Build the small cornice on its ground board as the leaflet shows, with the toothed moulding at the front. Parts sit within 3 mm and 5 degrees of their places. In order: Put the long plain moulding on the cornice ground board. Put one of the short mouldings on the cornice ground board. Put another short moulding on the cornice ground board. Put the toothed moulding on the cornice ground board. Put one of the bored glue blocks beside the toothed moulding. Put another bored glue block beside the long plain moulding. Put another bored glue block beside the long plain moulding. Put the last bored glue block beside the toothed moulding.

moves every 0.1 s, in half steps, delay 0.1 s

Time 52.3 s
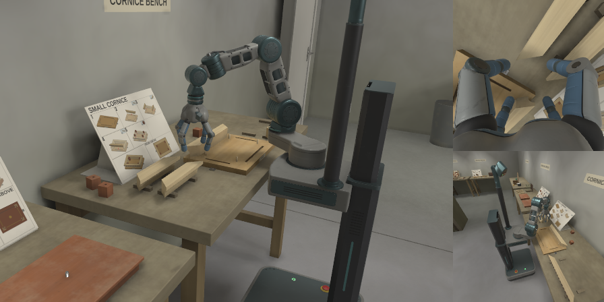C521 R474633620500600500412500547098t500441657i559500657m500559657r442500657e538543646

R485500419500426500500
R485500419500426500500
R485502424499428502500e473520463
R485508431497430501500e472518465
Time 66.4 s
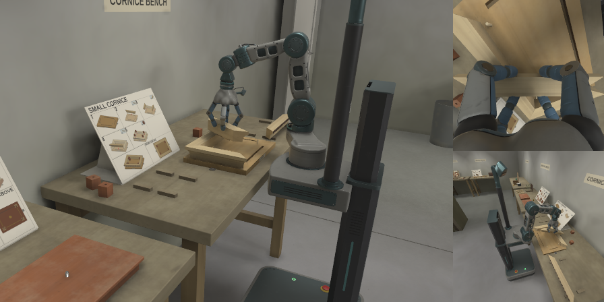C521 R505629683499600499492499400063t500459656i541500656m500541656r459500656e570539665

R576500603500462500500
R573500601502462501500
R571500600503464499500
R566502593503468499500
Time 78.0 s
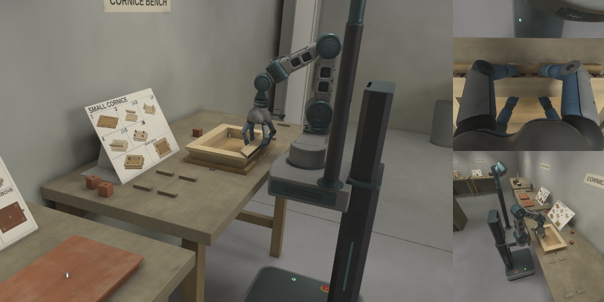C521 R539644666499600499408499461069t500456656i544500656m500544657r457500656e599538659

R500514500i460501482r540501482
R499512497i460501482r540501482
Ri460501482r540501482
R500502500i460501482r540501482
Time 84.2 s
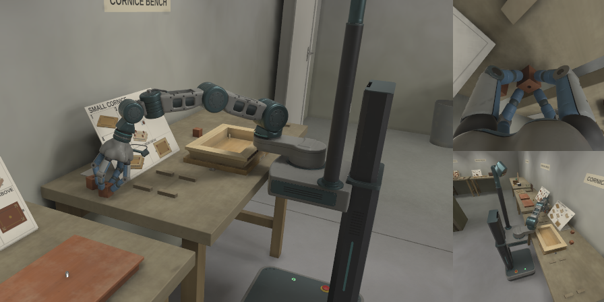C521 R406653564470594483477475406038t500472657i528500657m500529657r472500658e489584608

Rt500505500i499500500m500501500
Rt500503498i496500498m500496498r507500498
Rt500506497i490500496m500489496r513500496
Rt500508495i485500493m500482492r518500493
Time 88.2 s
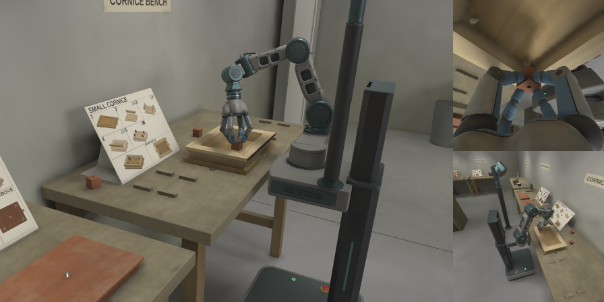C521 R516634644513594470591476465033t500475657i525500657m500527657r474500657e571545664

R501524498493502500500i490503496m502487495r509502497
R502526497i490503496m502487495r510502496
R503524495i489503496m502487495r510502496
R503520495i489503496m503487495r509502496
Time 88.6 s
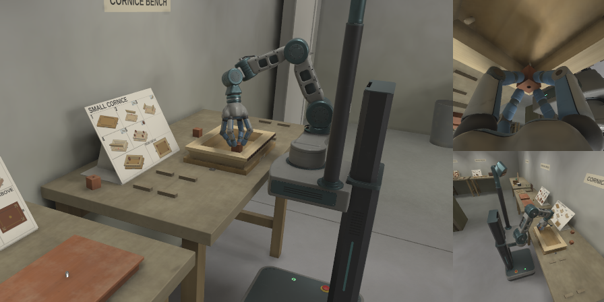C521 R516638644513593467590475465033t500475657i525500657m500527657r474500657e569546665

R502520497i489503496m503487495r509502496
R501518498i489503496m503487495r509502496
R501516498i489503495m503487494r509502496
R498510499t500504499i489503495m503487494r509502496
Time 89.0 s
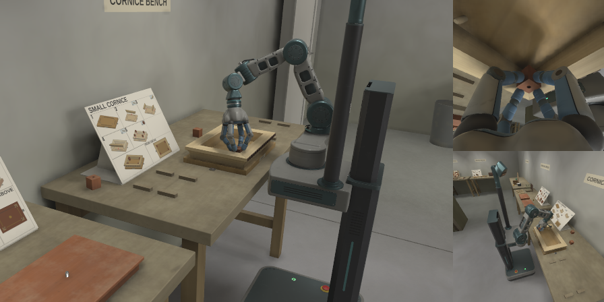C521 R517642643513593467590475465033t500475657i525500657m500527657r474500657e569546664

R498504499i489503495m503487494r509502496
Ri488503495m503487495r511503496
Rt500506498i486503494m503485494r512503495
Rt500505498i489502495m502488495r510502496
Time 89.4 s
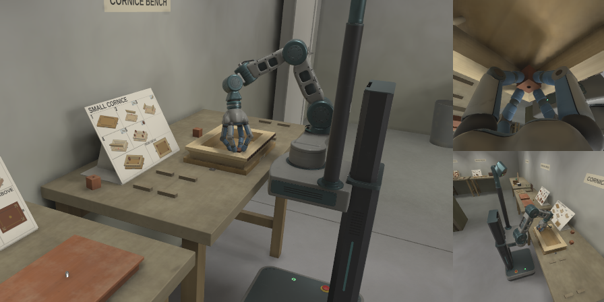C521 R517643643513593467590475465032t500476657i525500657m500527657r474500657e568546664

Rt500502500i496501499m501496499r503501499
R498500499t500499500i501500500m500501500r499500500
Rt500496500i503500500m500503500r497500500
R501498498t500495500i505500500m500505500r495500500
Rt500487500i513500500m500513500r487500500
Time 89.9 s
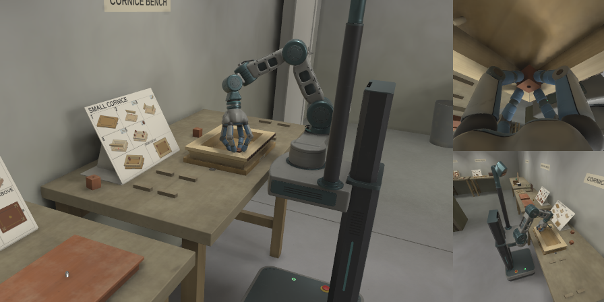C521 R517643643513593467590475465037t500473657i528500657m500529657r472500657e568546664

R500498500t500489500i511500500m500509500r490500500
Ri508500500
Rt500498500m500501500r498500500
R500496500
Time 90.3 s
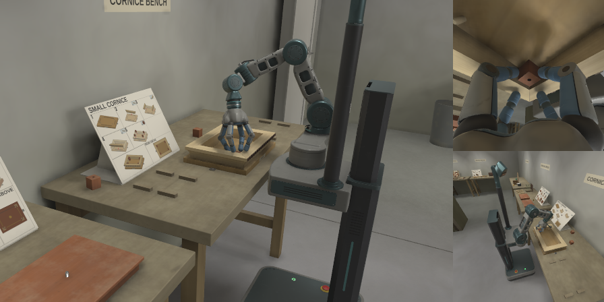C521 R517643643513593467590475465058t500461657i538500657m500538657r462500657e568546664

R498478503
R492460509500504500500
R471454537504518498500
R450460565509534496500e485508521
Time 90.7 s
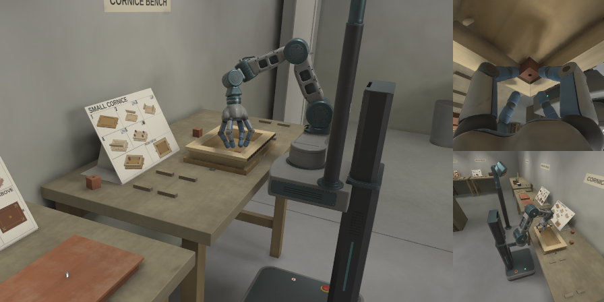C521 R515637644512594467589476462058t500462657i539500657m500538657r461500657e569545665

R432478588512546495500e469518528
R427492596512552495500
R423500599511552497500
R422502600511552497500
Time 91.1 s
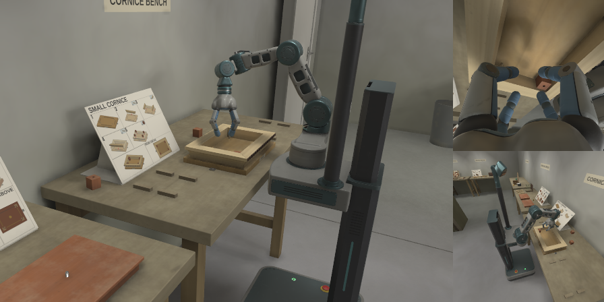C521 R501633663505596472571477433058t500462657i539500657m500538657r461500657e564548671

R422502600510554499500
R422500600509554501500
R422500600506554501500
R422500600506554501500
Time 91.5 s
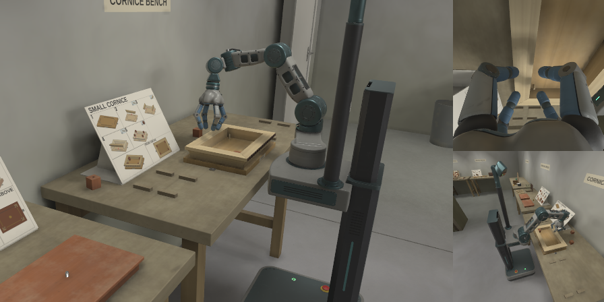C521 R484633684496597478540481410058t500462657i539500657m500538657r461500657e553552679

R422502600506554501500
R419502598505554503500
R411500591504556505500
R403500577503558506500
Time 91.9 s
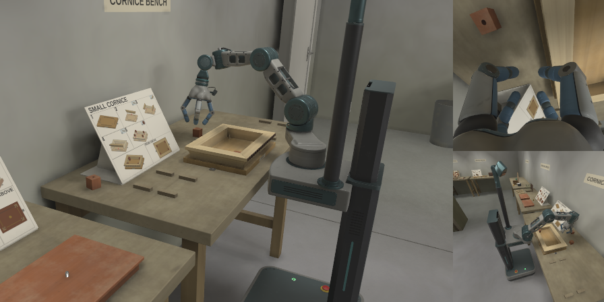C521 R468633705488598484502484401058t500462657i539500657m500538657r461500657e540558687

R389500550500558507500
R381504525500556507500
R381522504500550507500
R396538494499540506500
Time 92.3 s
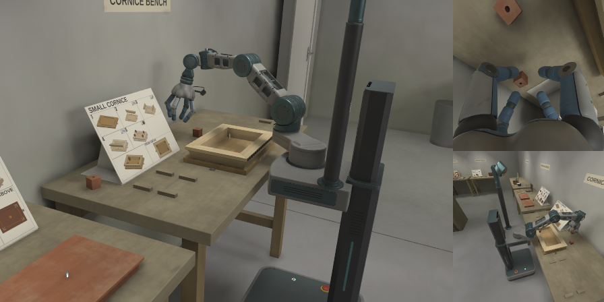C521 R445634715479597490464483408058t500462657i539500657m500538657r461500657e523565690

R431546494500524504500
R463544496
R485526498
hold
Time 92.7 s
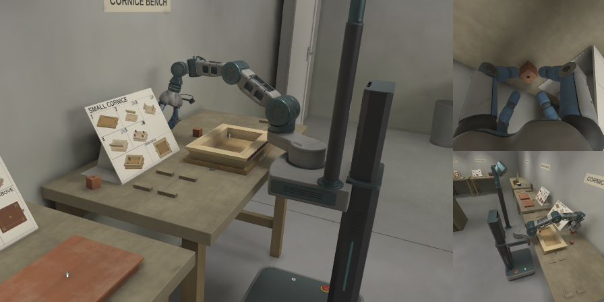C521 R432643714476597493451481415058t500462657i539500657m500538657r461500657e512573687

R498502499
hold
hold
hold
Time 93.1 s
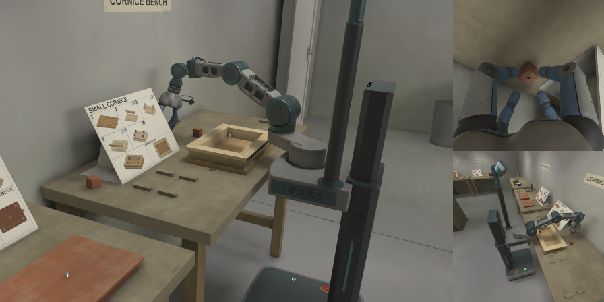C521 R432643714475597493451482415058t500462657i539500657m500538657r461500657e512574687

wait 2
R497514498
R492528498t500505500i496500500m500496500r504500500
R490532497
R490528497t500505500i496500500m500496500r504500500
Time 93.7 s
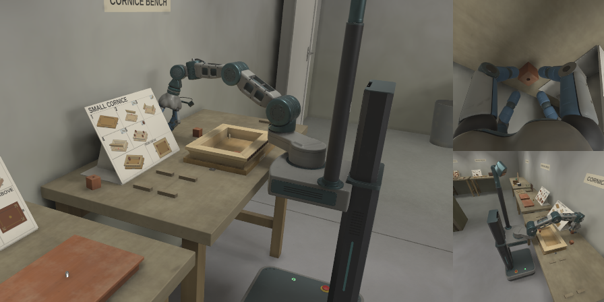C521 R431646713475597493451482415056t500463657i538500657m500538657r462500657e511575687

R492524498t500501500i499500500m500499500r501500500e498518499
R494520499t500503499i495500499m500495499r505500499
R497514501t500505500i496500500m500496500r504500500
hold
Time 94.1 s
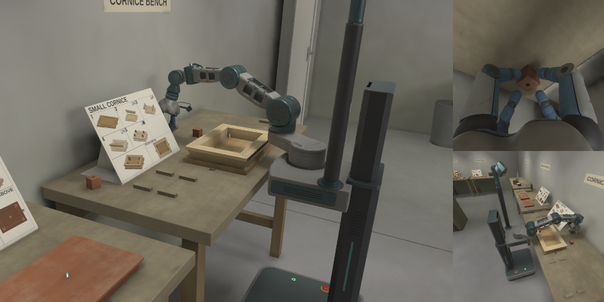C521 R430651713475597493451482415048t500467657i535500657m500534657r466500657e509579687

Rt500504501i497500501m500497501r503500501
Rt500505500i496500500m500496500r504500500
Rt500505500i496500500m500496500r504500500
R500500500t500506500i495500500m500495500r505500500
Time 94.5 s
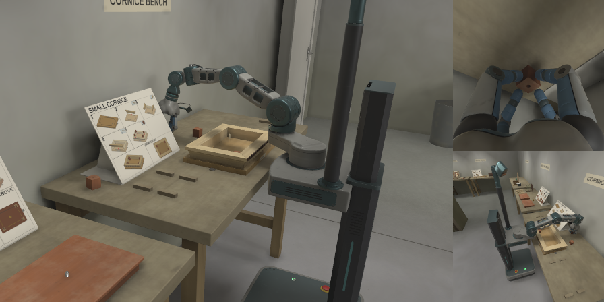C521 R429652713475597493451482415038t500473658i530500657m500530657r470500657e509579687

Rt500501500i496500500m500501500r504500500
Ri496500500r499500500
Rt500499499i495500500r499500500
Rt500506498i496500498m500493498r506500498
Rt500509497i491500496m500488496r512500496
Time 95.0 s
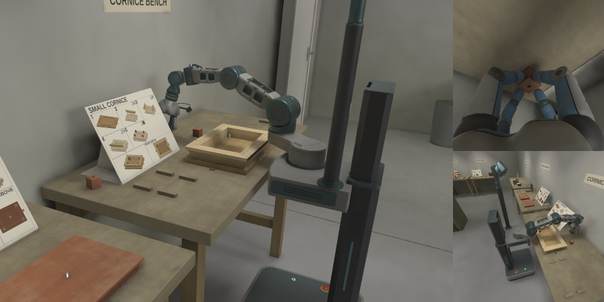C521 R429652713475597493451482415036t500475658i525500658m500529657r472500658e509579687

Rt500509497i491500495m500487496r513500495
Ri490500496
Ri491500496
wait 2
R506482501
R512458503
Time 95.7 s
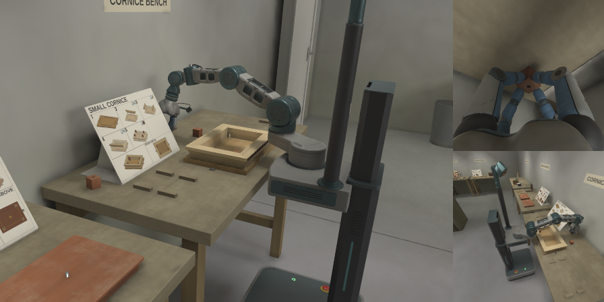C521 R429652713475597493451482415031t500477657i524500657m500527657r473500657e509579687

R520424505
R531406507
R556412508
R585434509500498500500t500509496i489500495m501486494r514500494
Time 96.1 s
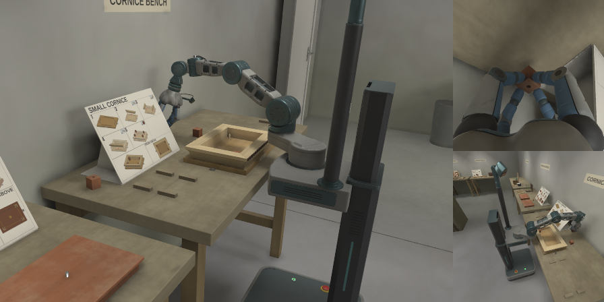C521 R433638714475597494451482415031t500477657i524500657m500527657r473500657e513572687

R609464504500496500500t500510495i488500494m501484493r516500493
R618488493498492499500t500511495i487500494m501484493
R609500465498492499500t500509496i490500495m501486494r514500494
R596502436498492499500t500510496i488500495m501485494r515500494e598450465
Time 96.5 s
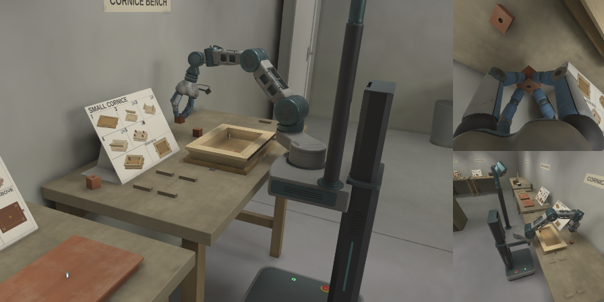C521 R454629714475597493453482413031t500477657i524500656m500527657r473500657e533558687

R575500409499494497500m501484493r516500493e581456453
R556500394499494497500m501484493
R545502385499494497500m501484493
R545504385499494497500
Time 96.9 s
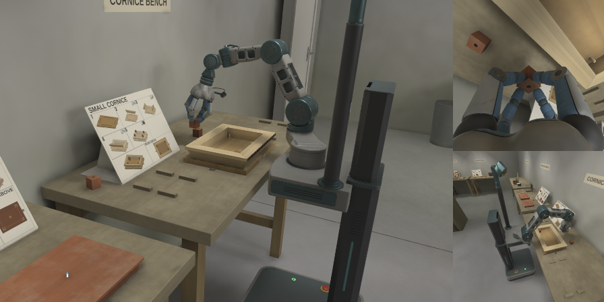C521 R471630697475597492457482411031t500477657i524500657m500527657r474500657e551548677

R546502388498494499500
R544500387498492499500
R542500390
R536504400499494497500
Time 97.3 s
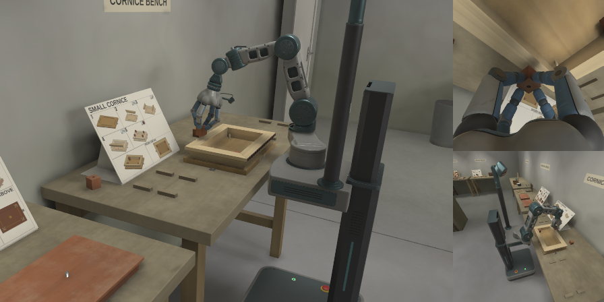C521 R480630673476597491462482409031t500477657i524500657m500527657r474500657e562542667

R526512429m501484493
R513518461m501484493
R506514485t500509496i490500496m501486494r514500494
R502506497t500508497i493500497m501488495r511500495
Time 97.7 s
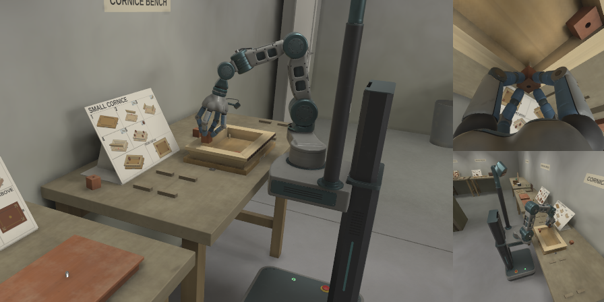C521 R486632657477597491464483409031t500477657i524500657m500527657r474500657e567540663

Rm502488495r511500496
Rm502488495
Ri492500497m502488495
Rm502488495
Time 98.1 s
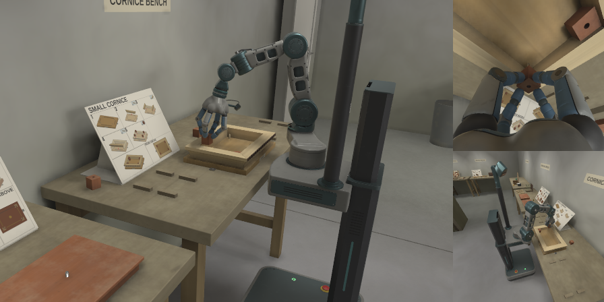C521 R486633657477597490464482409031t500477657i524500657m500527657r473500657e567540663

R500502500499498502500m502488495
R500512500497498505500m502488495
R500524500494498510500m502488495
R496526500m502488495
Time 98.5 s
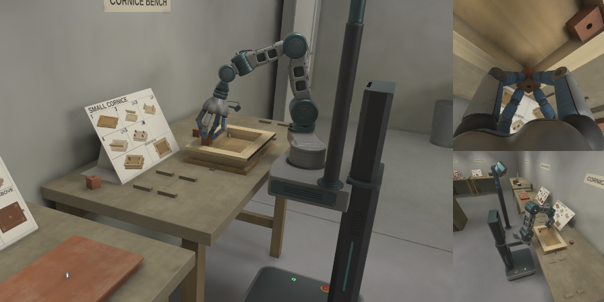C521 R486635657475596489465480409031t500477657i524500657m500527657r473500658e567540663

R496524500m502487495r512500495
R494520499499500502500m502488495
R497520498m502488495
R498518499m502488495
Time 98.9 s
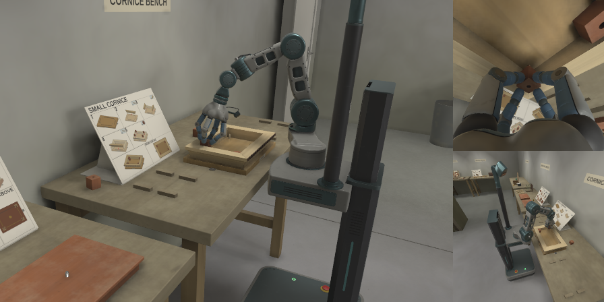C521 R485640657472595487466477409031t500477657i524500657m500527657r473500657e565541664

R498516499m502488495
R500510500i493500497m500492497r508500497
Ri493500497m500493497r503500499
Rt501506497i491500496m500491496r504500498
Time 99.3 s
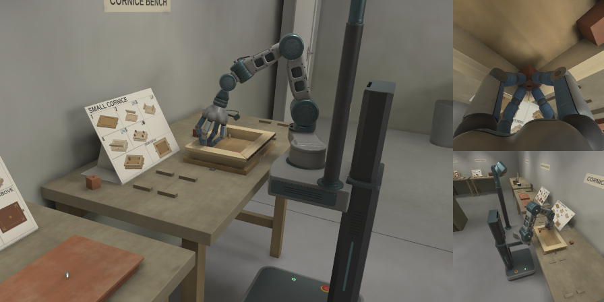C521 R485642657472595487466477409023t500480656i523500656m500522656r480500655e563541664

Rt501507497i490500496m501490496r506500498
Rt500506498i492500497m501492497r505500499
Rt500502499i498500499m500497499r502500499
R499500497t500499500i501500500m500501500r499500500
R499498497t500496500i504500500m500504500r496500500
Rt500495500i505500500m500506500r494500500
Rt500482500i515500500m500515501r483500501
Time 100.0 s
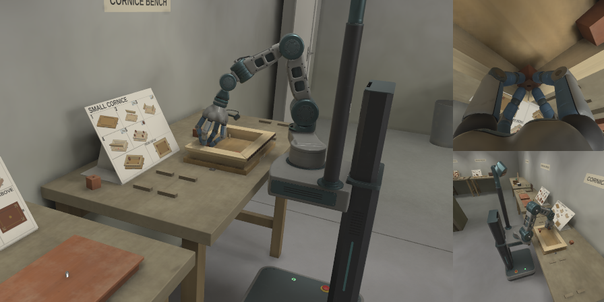C521 R485642656472595487466477409028t500477657i525500656m500524656r478500655e564541664

Rt500482501i513500501m500512502r486500502
Rr489500502
Rt500497500m500504500
Rt500501500m500503500
